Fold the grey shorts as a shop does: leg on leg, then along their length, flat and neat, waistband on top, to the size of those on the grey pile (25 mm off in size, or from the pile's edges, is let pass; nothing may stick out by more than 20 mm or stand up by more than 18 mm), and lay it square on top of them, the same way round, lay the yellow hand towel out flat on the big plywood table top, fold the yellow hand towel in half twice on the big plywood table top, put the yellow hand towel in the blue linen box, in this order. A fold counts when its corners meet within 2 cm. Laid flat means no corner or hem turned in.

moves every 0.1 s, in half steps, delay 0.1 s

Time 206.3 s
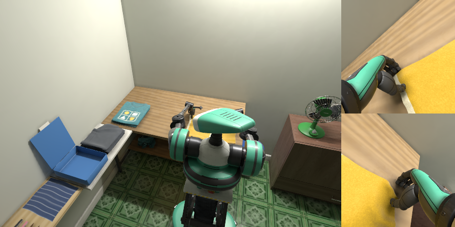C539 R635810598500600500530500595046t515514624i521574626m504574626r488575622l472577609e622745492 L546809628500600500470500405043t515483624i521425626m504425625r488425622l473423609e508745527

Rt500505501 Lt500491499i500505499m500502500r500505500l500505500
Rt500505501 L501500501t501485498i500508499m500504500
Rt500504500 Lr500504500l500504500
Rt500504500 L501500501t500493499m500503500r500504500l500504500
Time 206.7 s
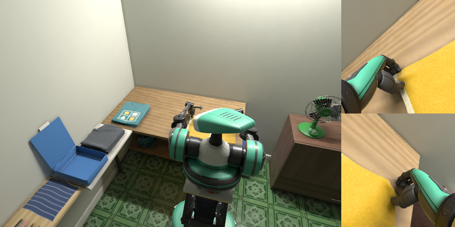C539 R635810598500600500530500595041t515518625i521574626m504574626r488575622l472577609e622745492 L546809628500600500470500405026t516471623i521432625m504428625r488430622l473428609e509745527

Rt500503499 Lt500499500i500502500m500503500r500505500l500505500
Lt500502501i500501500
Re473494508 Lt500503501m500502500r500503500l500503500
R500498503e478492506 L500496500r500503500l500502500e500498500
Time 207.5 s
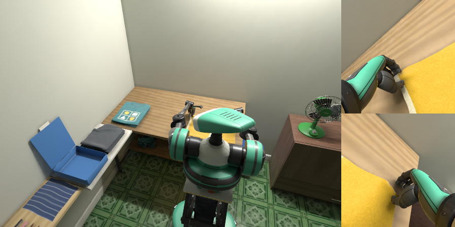C539 R635807599500600500530500595039t515521624i521574626m504574626r488575622l472577609e624743492 L546805628500600501470501405026t515473624i521433625m504432625r488437622l473435609e505744528

R498454496500502500500t500499500 L497454492499502501500t500507501i500492501m500494501r500490500l500489500
R498456496t500499500 L497456489m500494500r500490500l500489500
R498476496 L498474493r500493500
R500492497
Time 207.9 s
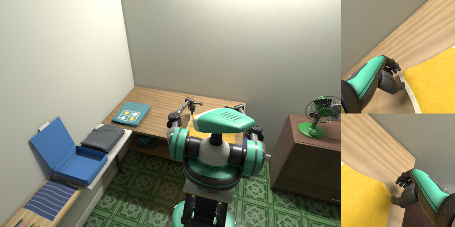C539 R635798598500600500531500595040t515519625i521574626m504574626r488575622l472577609e631741490 L545797626499600500469500405039t515480625i521426626m504426625r488427622l473424609e498741528

L501500499499500499500
Lr500499500
hold
L500498497
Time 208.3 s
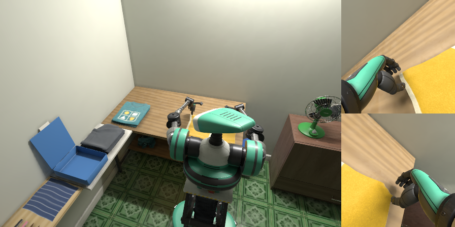C539 R635799598500600500531500595040t515519625i521574626m504574626r488575622l472577609e631741490 L546797626500600500469500405040t515480625i521425626m504426625r488425622l473423609e498741528

R497498497 L498498490
R494500494 L495500482
R491500492 L494500472
R490500488 L492500465
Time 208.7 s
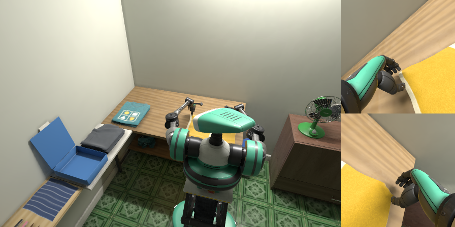C539 R634799597500600500531500595040t515519625i521574626m504574626r488575622l472577609e633742489 L545797623500600500469500405040t515480625i521425626m504426625r488425622l473423609e491742528

R485500486 L490500455
R484502485 L490500449
R484502485 L490502449
R487504485 L490504452
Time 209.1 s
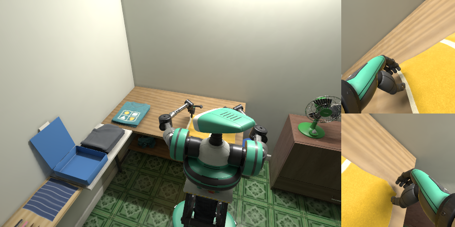C539 R631799594500600500531500595040t515519625i521574626m504574626r488575622l472577609e638743486 L543797613500600500469500405040t515480625i521425626m504426625r488425622l473423609e479742525

R487504488 L492504456
R487504490 L492504459
R487504490 L493506463e471494489
R490506490 L495508468
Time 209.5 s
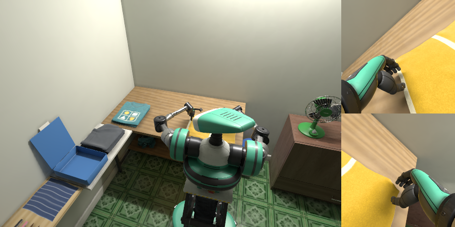C539 R628800592500600500531500595040t515519625i521574626m504574626r488575622l472577609e640744485 L541799604500600500469500405040t515480625i521425626m504426625r488425622l473423609e471743522

R491514492 L498516470
R493524493 L496528472
R493528496 L498532479
R496528499 L498532484
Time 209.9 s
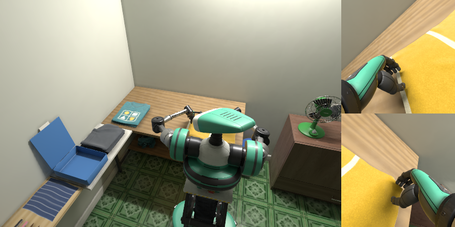C539 R627804590500600500531500595040t515519625i521574626m504574626r488575622l472577609e640746484 L541804598500600500469500405040t515480625i521425626m504426625r488425622l473423609e468744520

R499524499 L500526489
R500518497 L500520492
hold
hold
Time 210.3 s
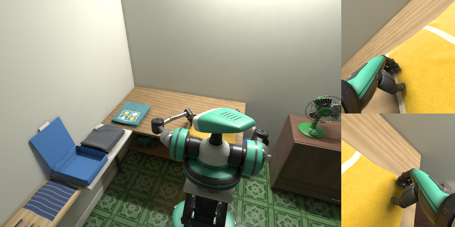C539 R627808590500600500531500595040t515519625i521574626m504574626r488575622l472577609e639748484 L541808597500600500469500405040t515480625i521425626m504426625r488425622l473423609e467746520

hold
L500500500
hold
R499500499
R499502499 L500500500
L500502500
R500502500
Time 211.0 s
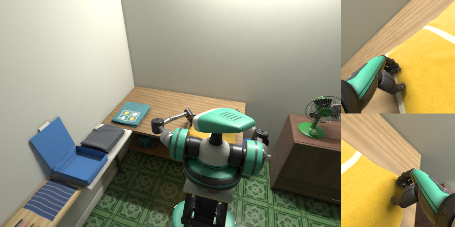C539 R626809590500600500531500595040t515519625i521574626m504574626r488575622l472577609e639748484 L541808597500600500469500405040t515480625i521425626m504426625r488425622l473423609e467746520

R500502500 L501502499
R500502500 L501502499
R500502500 L500502500
R500502500 L499502499
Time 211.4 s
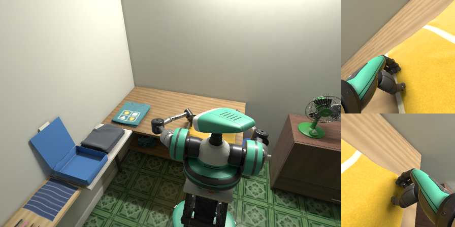C539 R626809590500600500531500595040t515519625i521574626m504574626r488575622l472577609e639748484 L541809597500600500469500405040t515480625i521425626m504426625r488425622l473423609e468746520

R500502500 L499504499
R499502499 L500502500500498500500i500500499
L500502500
hold
